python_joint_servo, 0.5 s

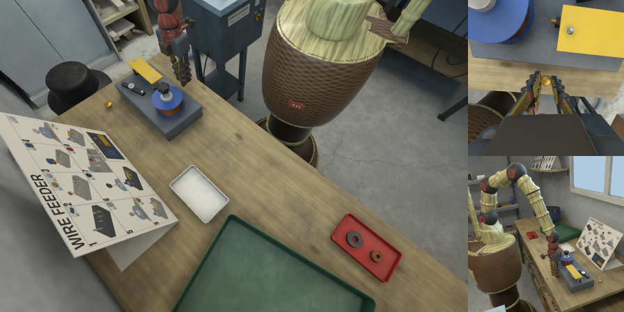R joints 62 19 45 95 0 20 -52, 261 -428 821, 0 -1 -100, -18 -98 1, 23. Torso joints 268. Camera 748 3 1438, -40 -17 -90, -43 90 2
arm.servo_j([1.077, 0.333, 0.780, 1.662, 0.002, 0.353, -0.901])
arm.gripper.move(0.023)
torso.move(0.268)

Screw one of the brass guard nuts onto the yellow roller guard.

arm.servo_j([1.001, 0.275, 0.644, 1.605, 0.001, 0.609, -1.423])
arm.gripper.move(0.013)
